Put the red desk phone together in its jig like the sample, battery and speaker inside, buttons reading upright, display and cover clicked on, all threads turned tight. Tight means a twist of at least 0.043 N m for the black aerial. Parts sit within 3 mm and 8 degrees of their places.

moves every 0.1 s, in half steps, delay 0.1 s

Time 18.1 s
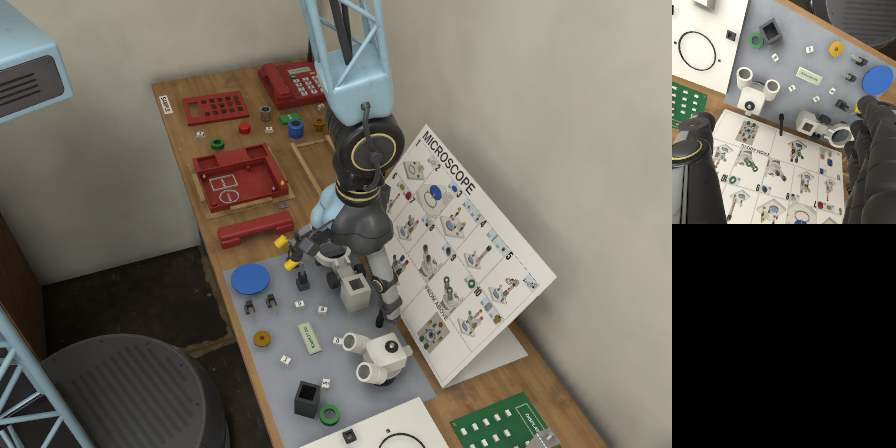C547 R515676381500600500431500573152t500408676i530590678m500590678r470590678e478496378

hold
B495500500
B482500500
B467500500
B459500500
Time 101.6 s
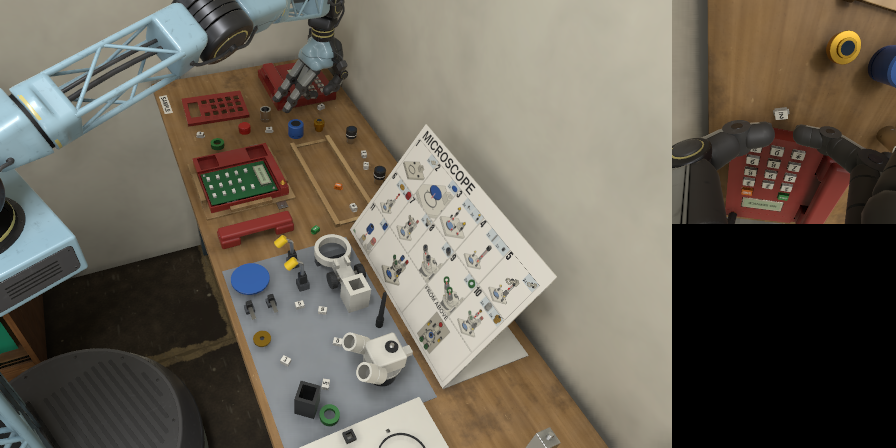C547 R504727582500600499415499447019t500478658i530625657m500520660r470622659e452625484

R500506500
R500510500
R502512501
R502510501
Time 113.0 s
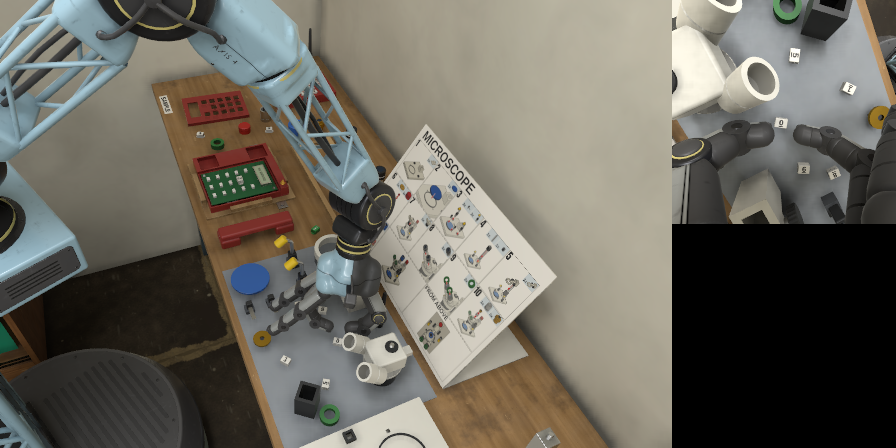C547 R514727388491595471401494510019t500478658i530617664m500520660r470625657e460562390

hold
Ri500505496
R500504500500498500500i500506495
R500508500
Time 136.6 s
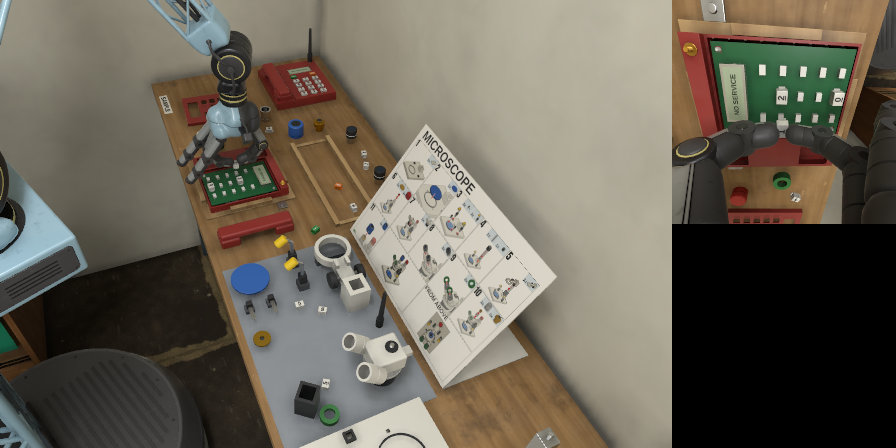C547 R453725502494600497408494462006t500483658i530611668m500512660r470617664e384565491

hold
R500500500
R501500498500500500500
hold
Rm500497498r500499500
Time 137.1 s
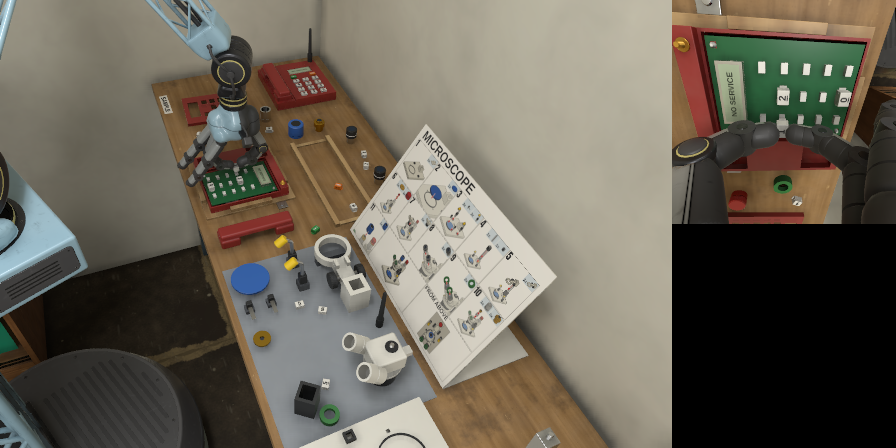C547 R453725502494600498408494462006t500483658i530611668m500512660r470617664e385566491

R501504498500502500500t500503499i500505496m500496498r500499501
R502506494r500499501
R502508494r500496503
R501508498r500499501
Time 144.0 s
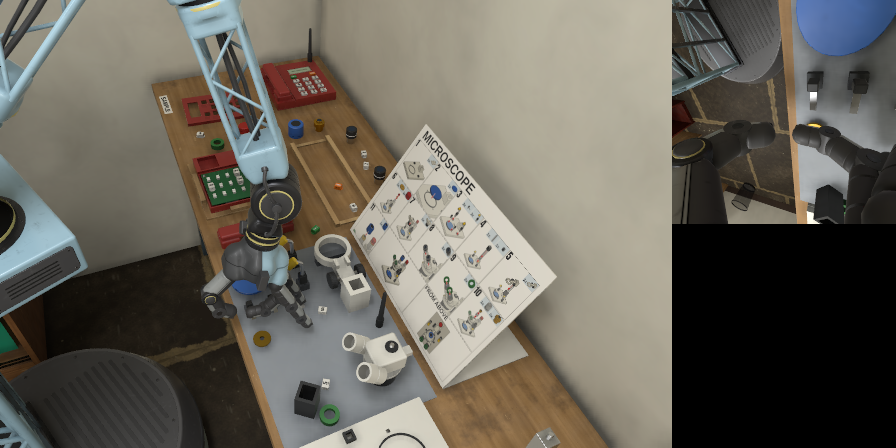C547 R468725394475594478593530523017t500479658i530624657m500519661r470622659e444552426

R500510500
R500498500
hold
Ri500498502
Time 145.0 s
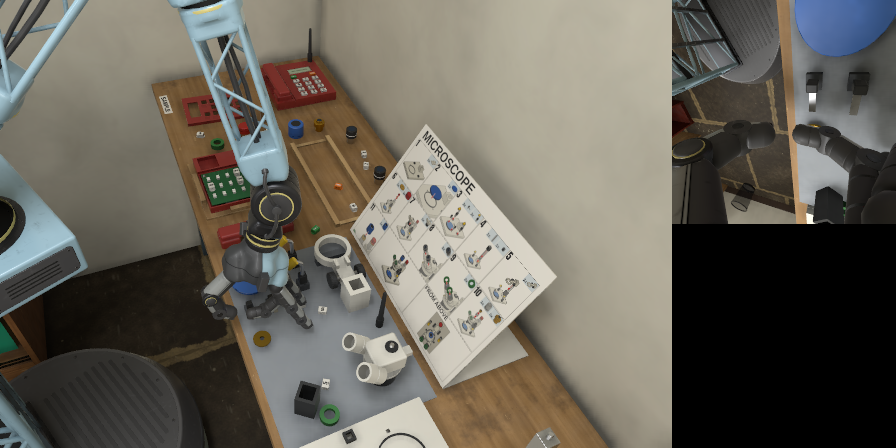C547 R468725394475594478593529523017t500479658i530625657m500519661r470622659e445552426

R499506496
R500504492
R501502484
R499502475i500498502
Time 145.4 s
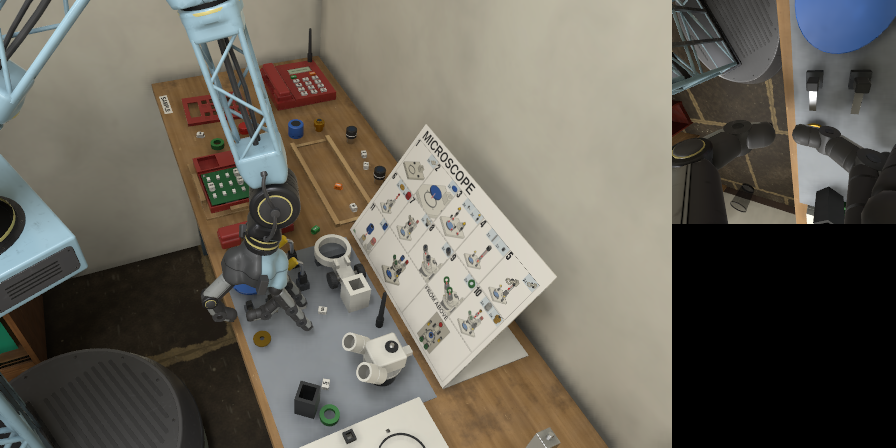C547 R469726393476595478593529523017t500479658i530626656m500519661r470622659e445552425

R498502470499500502500
R500502471
R500502473i500497503
R500502473i500496503
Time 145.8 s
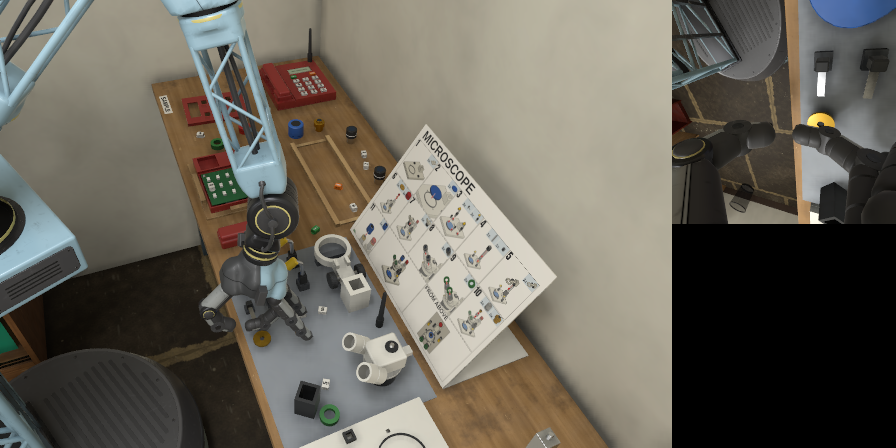C547 R468726387476595479593529524017t500479658i530627655m500519661r470622659e446552421

R500502471i500497503
R500502471
R500502473i500496503
R500502473i500497503
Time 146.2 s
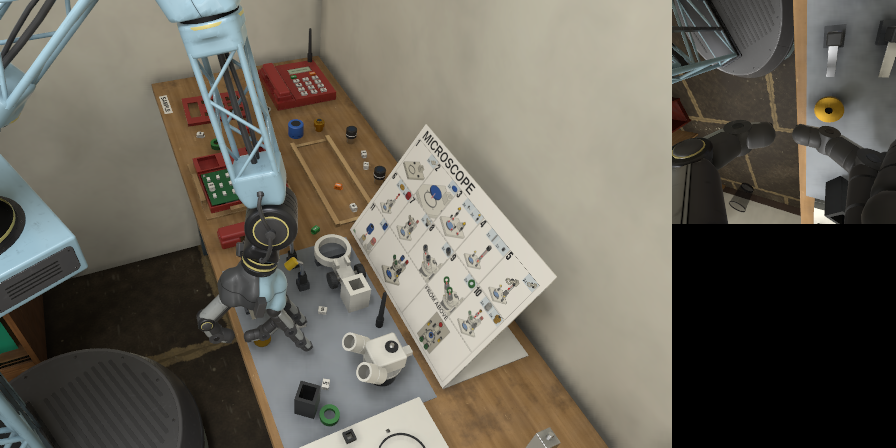C547 R469726381476595479593528524017t500479658i530626656m500519661r470622659e447552417

R500502479
R499502483i500496503
Ri500497503
Ri500497503
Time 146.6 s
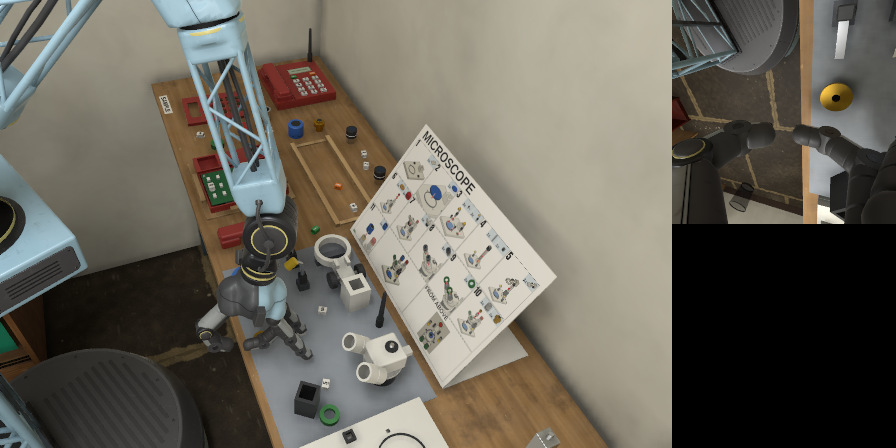C547 R469726378477595479593528524017t500479658i530625656m500519661r470622659e448552415

Ri500496503
R500502500i500497502
R500498500500500500500i500497502
R500478500499496502500i500496503
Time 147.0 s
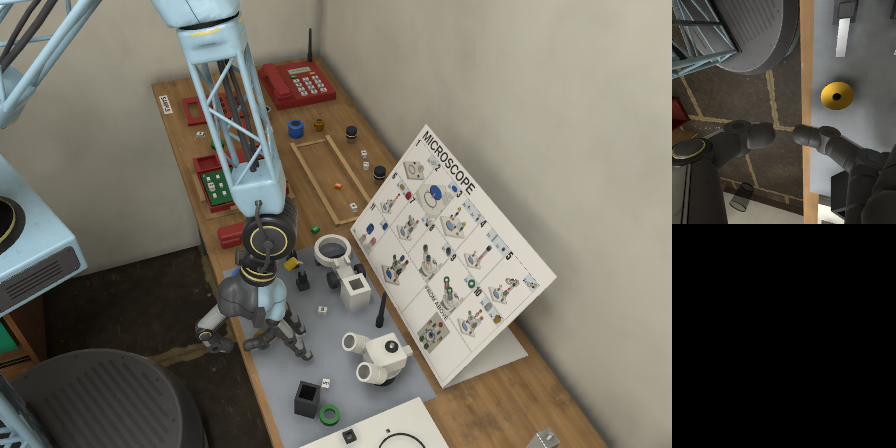C547 R469726378477595479593528524017t500479658i530624657m500519661r470622659e448552415

R501450502499490504500i500495504
R505422506499478502500i500501500
R508404507501466498500i500503498
R512414510503448497500
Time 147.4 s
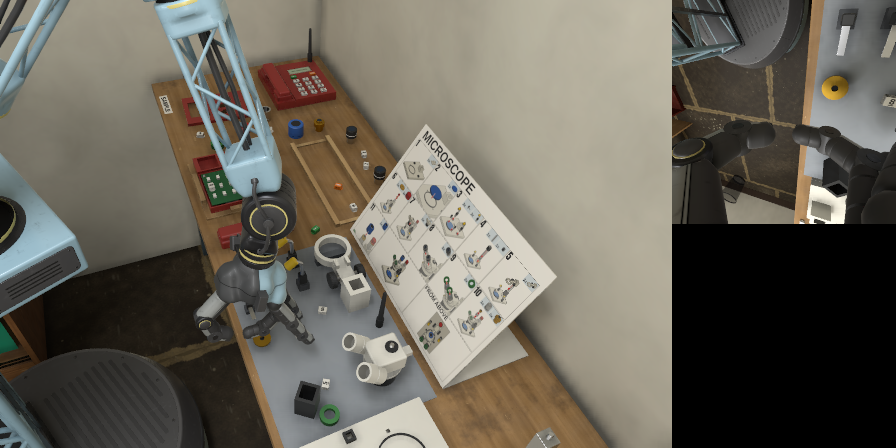C547 R470711378480595476588528538017t500479658i530624658m500519661r470622659e434541415

R516436511505436497500i500501499
R519464512505428497500i500502498
R519480512507426498500
R519492512506426500500
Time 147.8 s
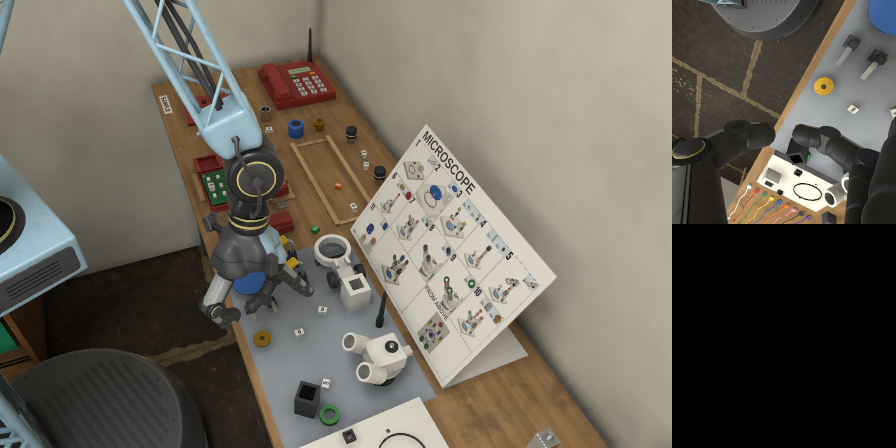C547 R474701381495596474559524577017t500479658i530622659m500519661r470622659e421533410

R520496510506426500500
R520496510506426500500i500503497
R520496510508428500500
R518498510508430502500
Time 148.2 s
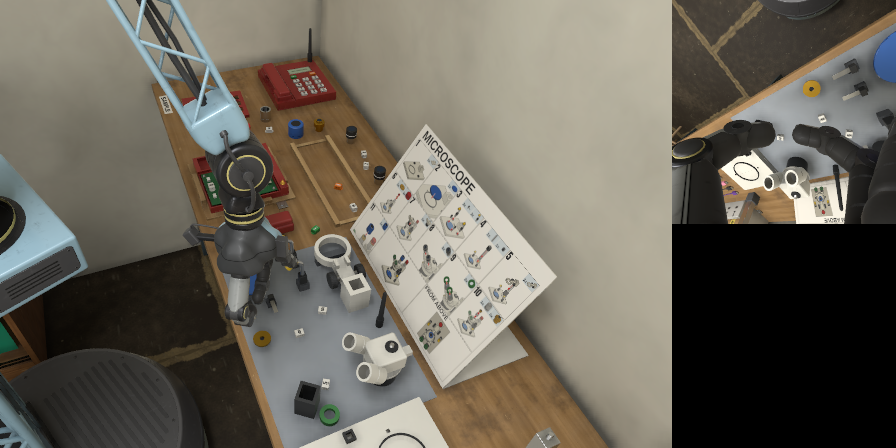C547 R478701383507598480511520597017t500479658i530622659m500519661r470622659e418531403

R520498510506434502500
R518504510505436504500i500504496
R518512510505436504500
R521522508505434506500
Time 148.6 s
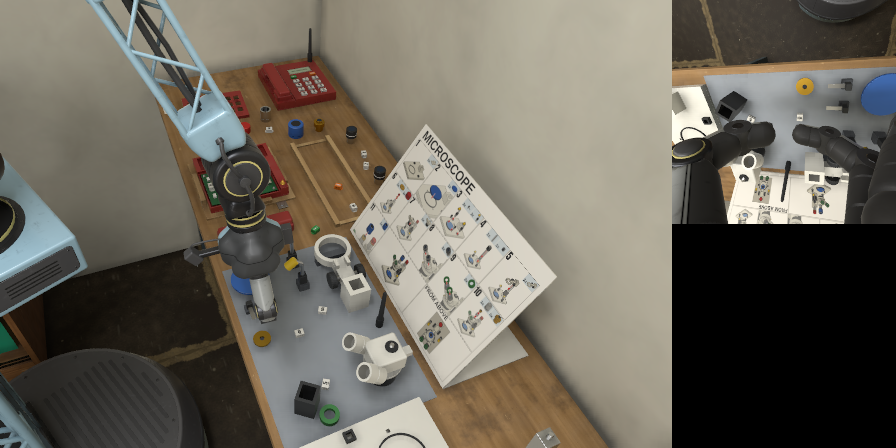C547 R482702386512599488464516592017t500479658i530622659m500519661r470622659e419531394

R520532510505432506500
R522540511505428506500
R524542511504426507500
R522540511502426507500
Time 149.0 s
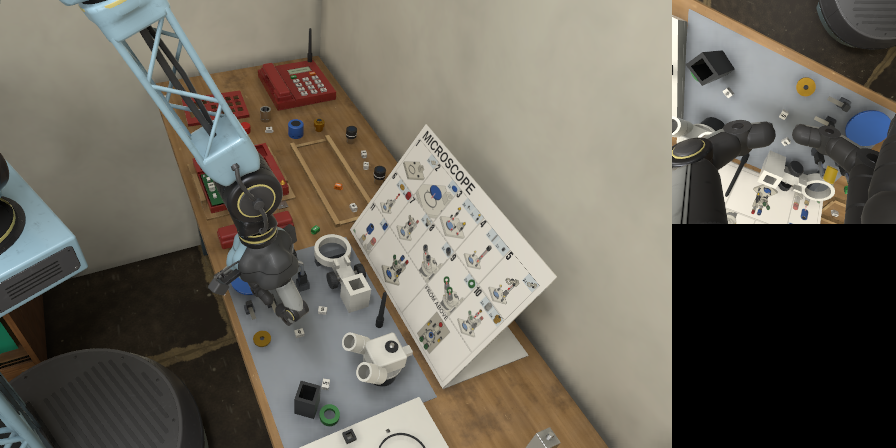C547 R487709388511599497422511562017t500479658i530622659m500519661r470622659e428536381

R522540511502428507500
R522540511500428506500
R524542511500426506500
R523540513498428506500
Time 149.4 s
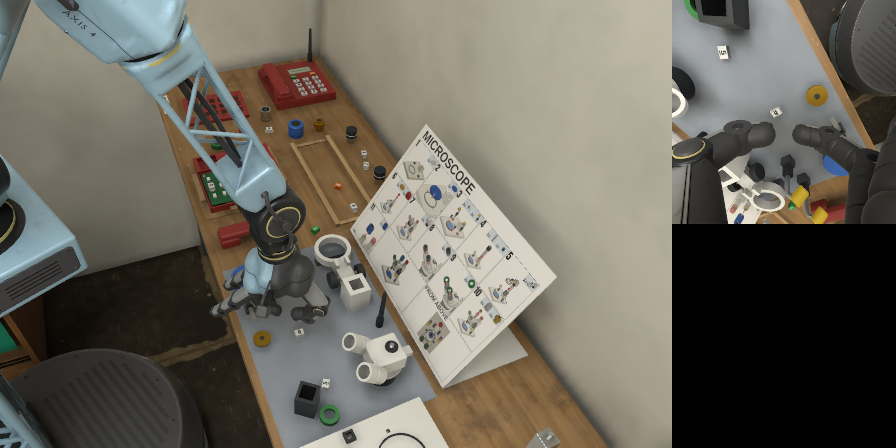C547 R491718391506600501401506513017t500479658i530622659m500519661r470622659e438546368

R520536510498436506500
R516532511496446505500
R512530508497458503500
R509524505498472501500
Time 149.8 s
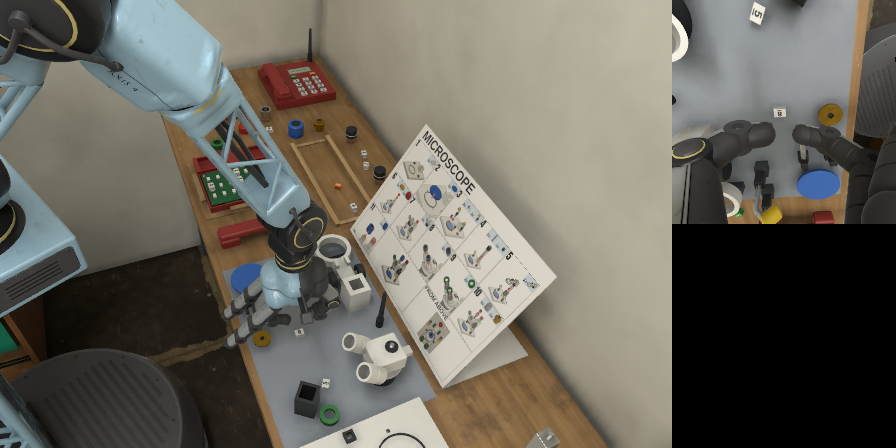C547 R495725393501600501404501472017t500479658i530622659m500519661r470622659e446554362

R503514503500486500500
hold
hold
hold
R500508500500502500500
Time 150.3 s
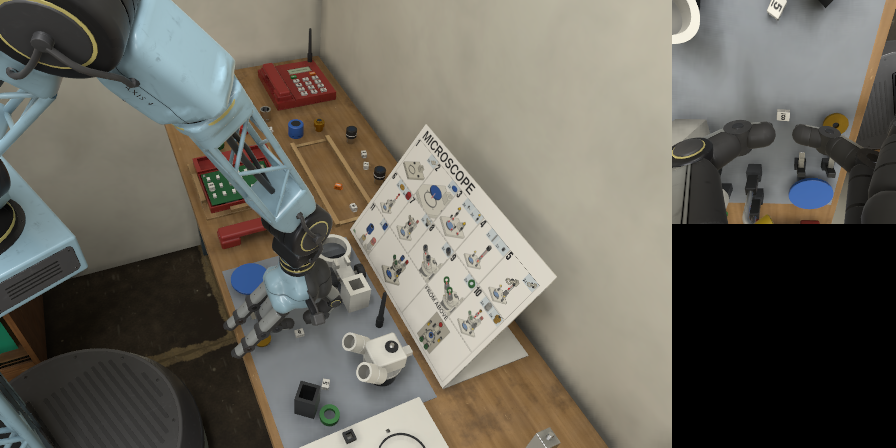C547 R496727393501600501406501466017t500479658i530622659m500519661r470622659e448556362

R498518499500504500500
R498522499500504500500
R499522498500504500500
R499520498
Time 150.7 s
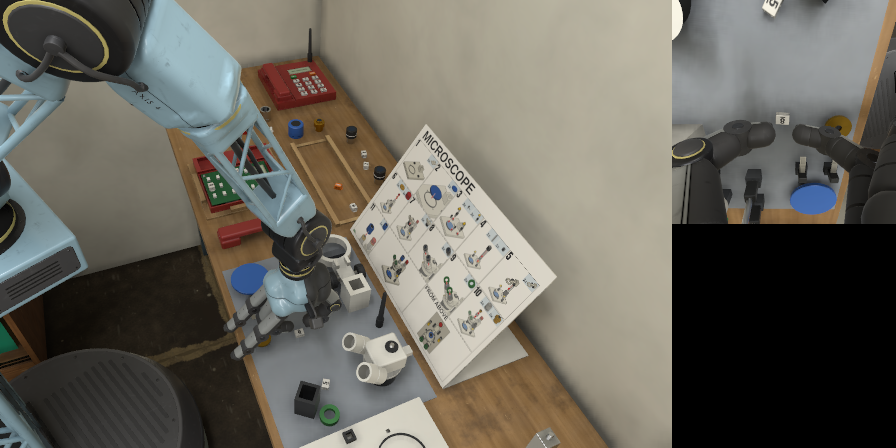C547 R495731393501600501405501468017t500479658i530622659m500519661r470622659e451558363

R500518500
R499516502
R500516500
hold
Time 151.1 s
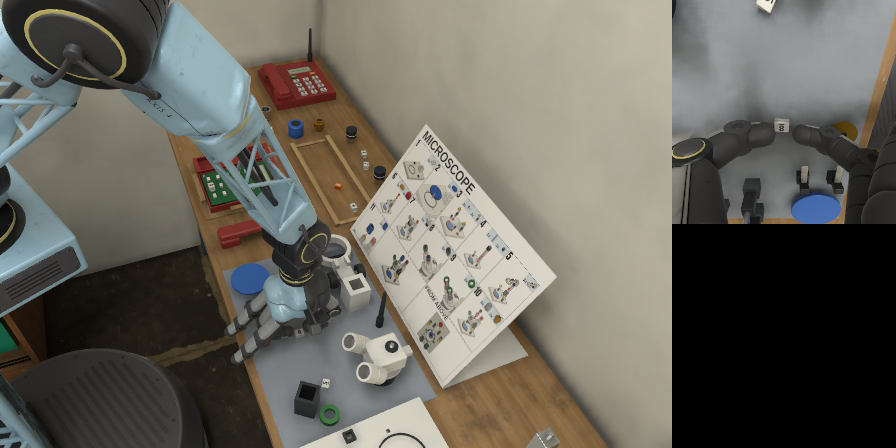C547 R495735393501600501405501469017t500479658i530622659m500519661r470622659e453560364

hold
R500500500
hold
Rt500502500i500503498m500497499r500502498
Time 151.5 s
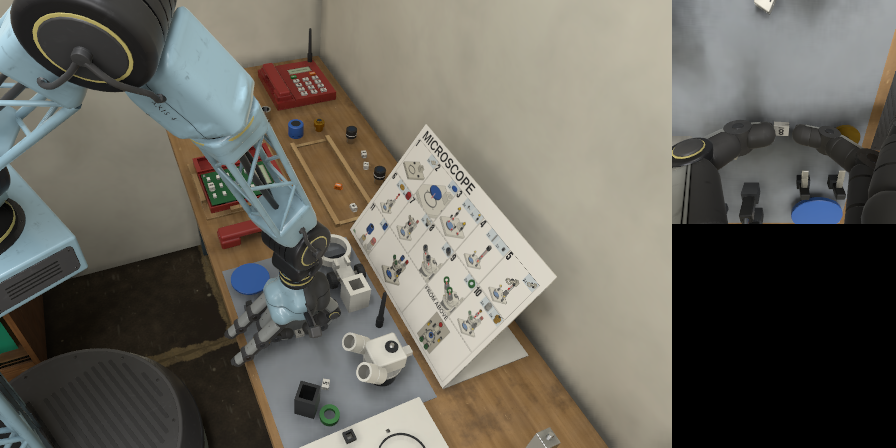C547 R495736393501600501405501469017t500479658i530622659m500519661r470622659e454561364

Rt500505500m500494499
hold
Rt500504500m500495500
Rt500499500m500499500
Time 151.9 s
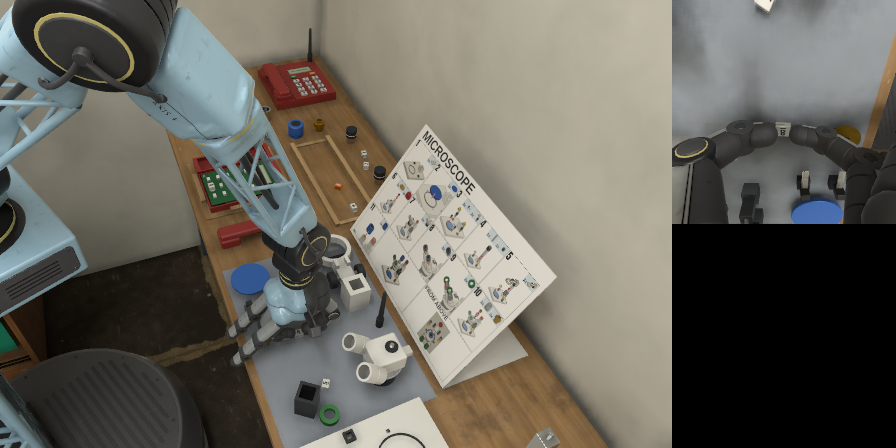C547 R495736393501600501405501469010t500482658i530624657m500515660r470621660e454561364

Rt500500499i500497502m500498499r500501499
Ri500495505r500500499
Rt500502499i500495505m500497499r500499500
Ri500494505
Ri500498501m500498499r500502498
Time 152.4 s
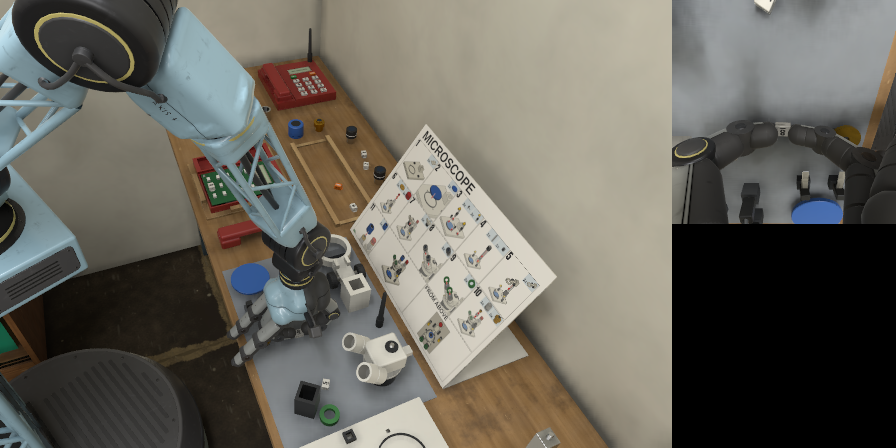C547 R495736393501600501405501469010t500481658i530620661m500514660r470617664e454561364

hold
R498496501i500498501m500497499r500504497
R493474504500504500500i500496503r500503497
R480450511500508500500i500495504r500503498
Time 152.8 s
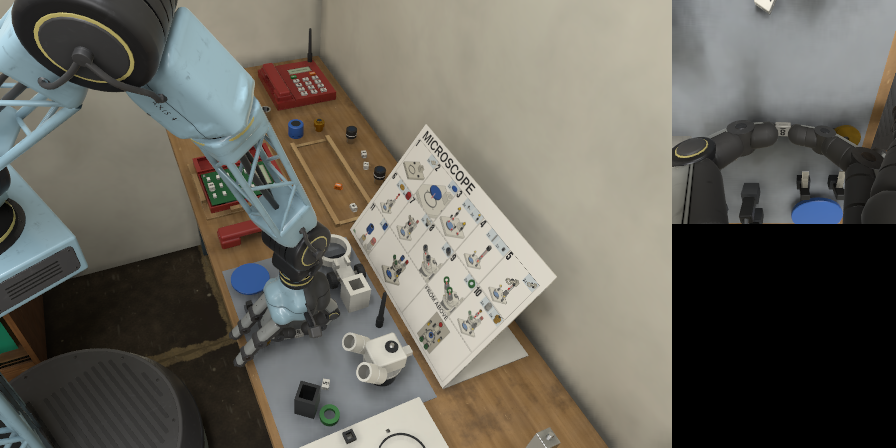C547 R495735393501600501405501469010t500482658i530617663m500514660r470616665e452559364

R451438523500516500500i500495504m500497498
R423442540499526502500r500496503
R412446551499532502500i500497502r500497502
R411448555499534502500
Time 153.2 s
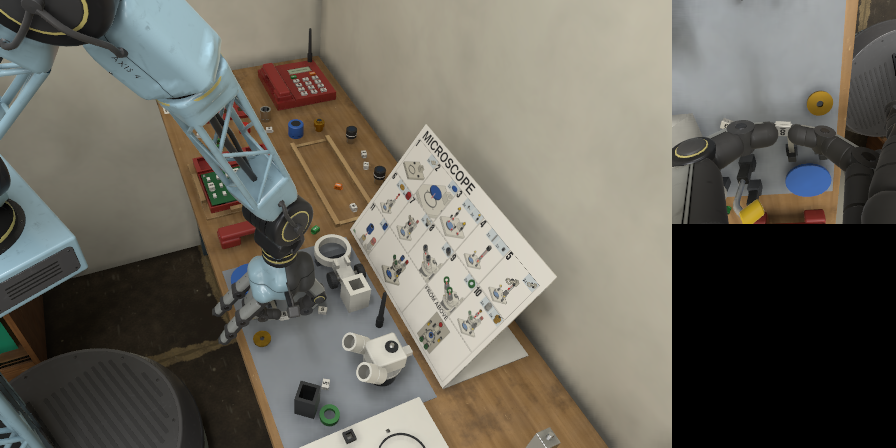C547 R484723399501600500401501483010t500482658i530612667m500514660r470616664e440546373

R410462563499538502500r500498501
R412478570501540504500r500497502
R419494576501540504500e479480563
R428500574501538502500e490490553
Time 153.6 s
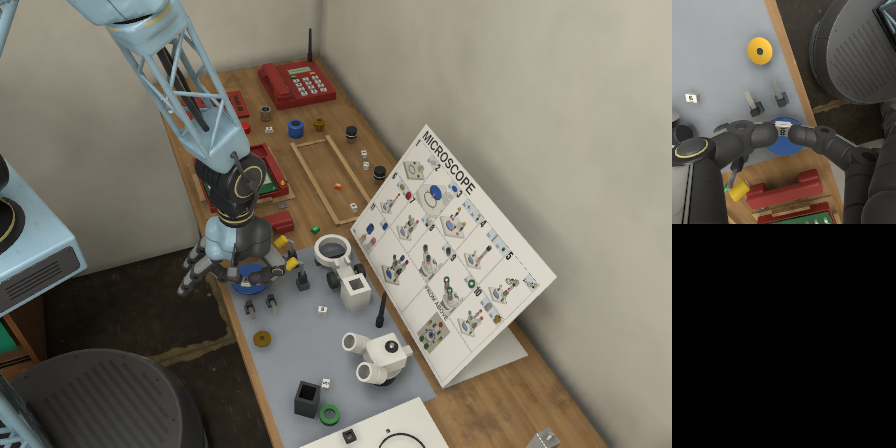C547 R465715413500600500401500511010t500482658i530611668m500514660r470613666e431538388

R435504579501538502500r500498501e498496549
R442506583501538502500e503502547
R447506586501540502500e507506546
R456504593501540502500e512508545
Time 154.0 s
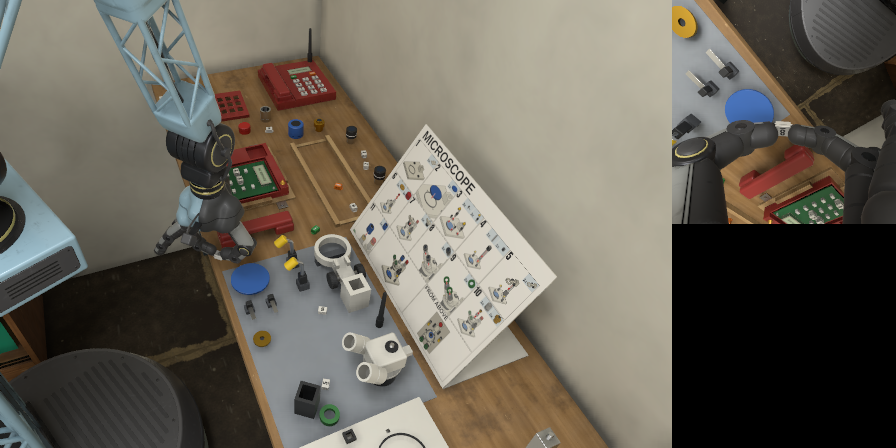C547 R452716429500600500408499538010t500482658i530611668m500514660r470610668e430537400

R460504599501540502500e516512544
R470506602503540503500e516514553
R477504604503542503500e508514563
R484504610504542501500e504514570
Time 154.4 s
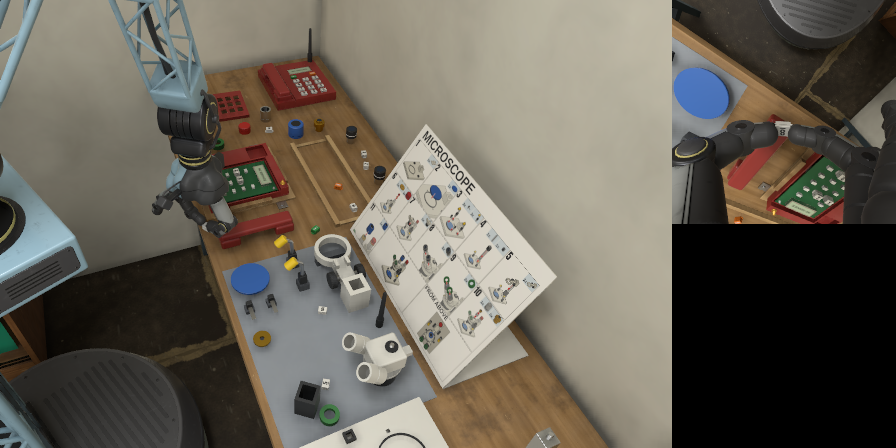C547 R445717450498600502423498564010t500482658i530611668m500514660r470610668e432539412

R491504614502540501500e502516571
R499504615502540501500
R506506614504538501500
R508512605504534501500
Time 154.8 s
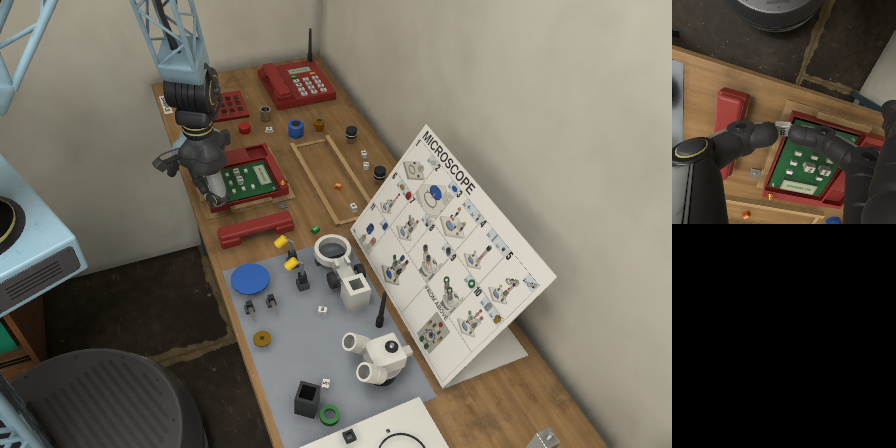C547 R443718474499600503446497584010t500482658i530611668m500514660r470610668e433543427

R512522587502528501500
R510532557502518501500
R505536531502510501500
R503526509
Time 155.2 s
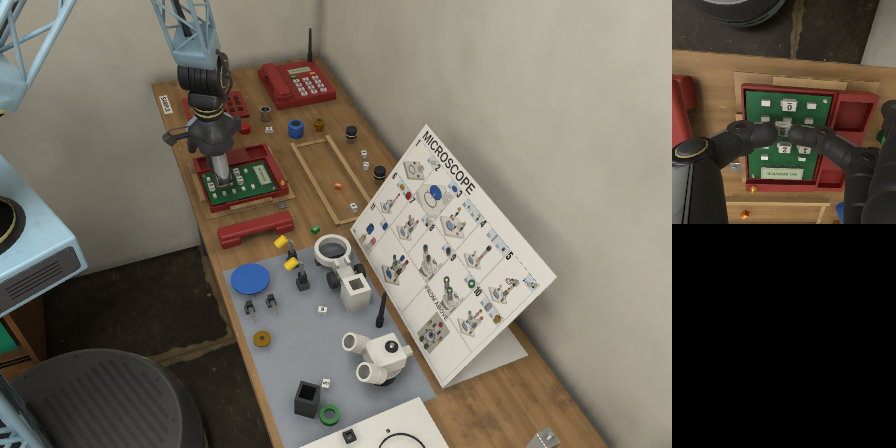C547 R445723490498600504461496592010t500482658i530611668m500514660r470610668e436550439

hold
hold
hold
R500500500
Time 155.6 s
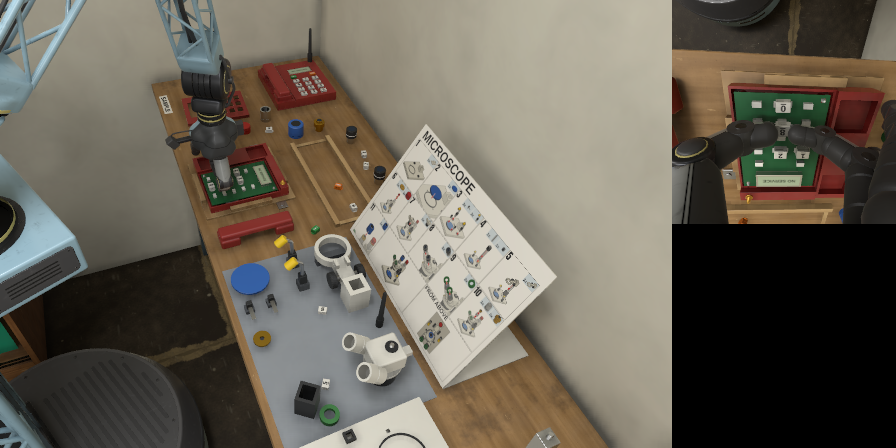C547 R445726491498600504462496592010t500482658i530611668m500514660r470610668e436551440

R500504500i500499501r500499501
R500506500i500498501m500496499
R500508500r500498501
R500508500
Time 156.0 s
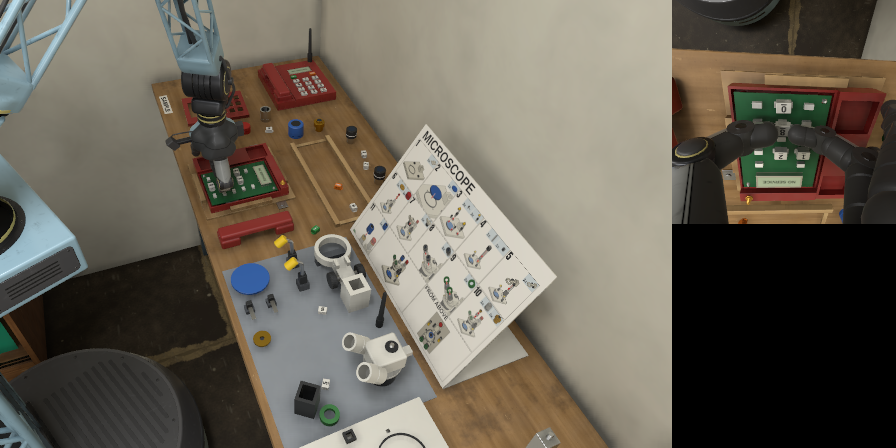C547 R445727491498600504462495592010t500481658i530609669m500514660r470610668e436552441

R500510500
R500510500
R500510500
R500508500
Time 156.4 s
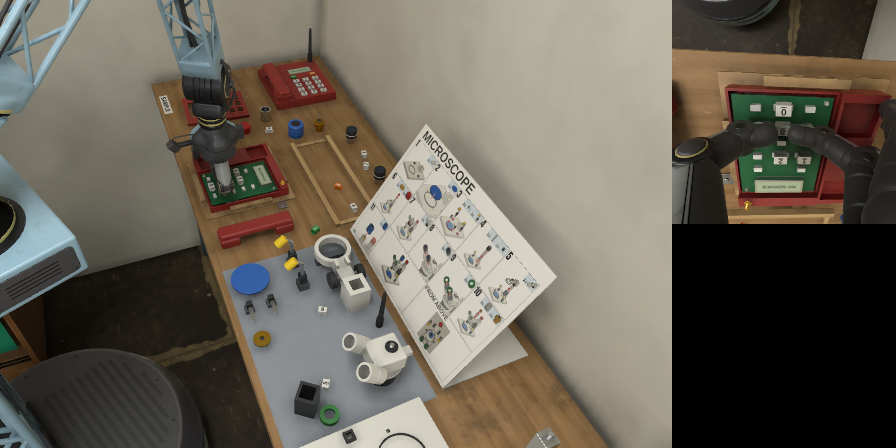C547 R445729491498600504462496592009t500481658i530608669m500514661r470608669e437553443

hold
R500498500
hold
hold
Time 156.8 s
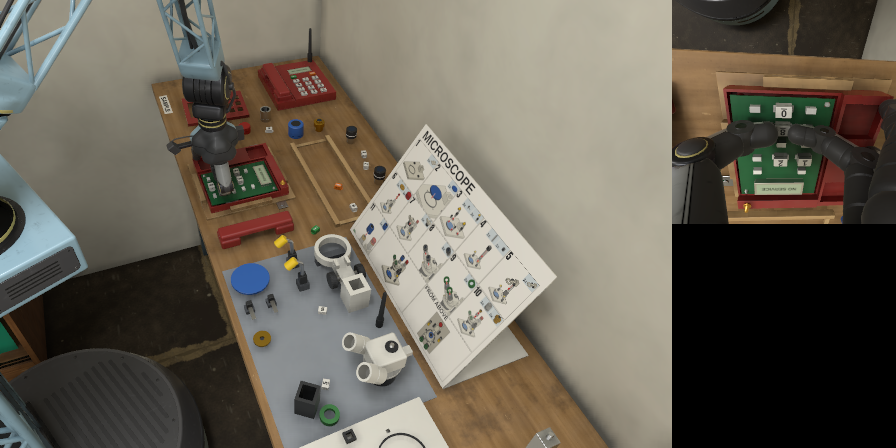C547 R445729491498600504462495592009t500481658i530609669m500514661r470608669e437553443

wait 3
Rt500501499m500498499
Rt500500499m500499500
Rt500499500m500501500
hold
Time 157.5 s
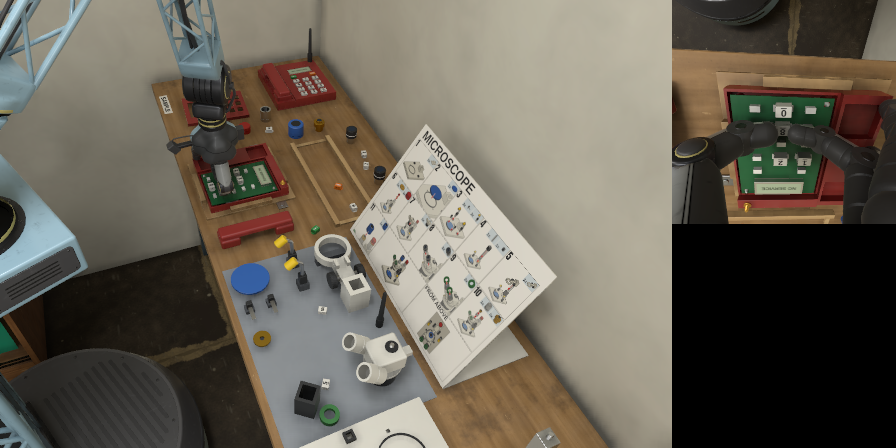C547 R445729491498600504462495592010t500481658i530609669m500514661r470608669e437553443

Rt500498500m500502500
Rt500498500m500502500
Rt500497500m500503500
Rt500499500
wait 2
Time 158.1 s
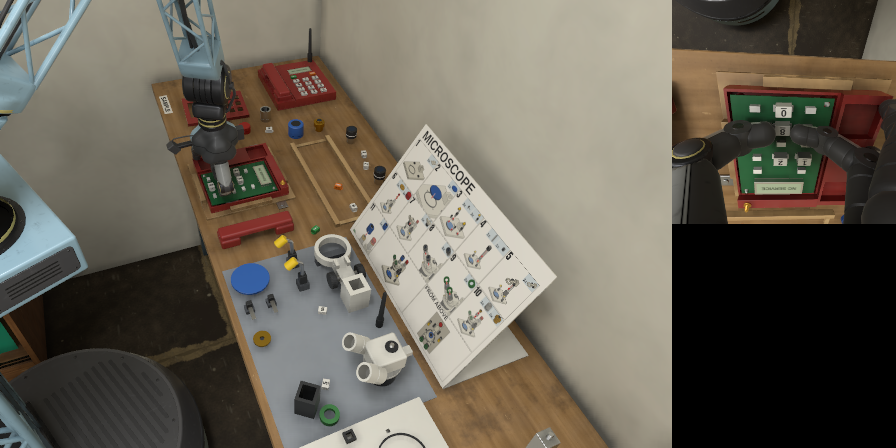C547 R445729491498600504462495592016t500479658i530609669m500518661r470608669e437553443

R502486499
R507460496498504499500
R527444485493518502500i500506496m500501500r500506496
R559448472488538507500i500511493r500511493
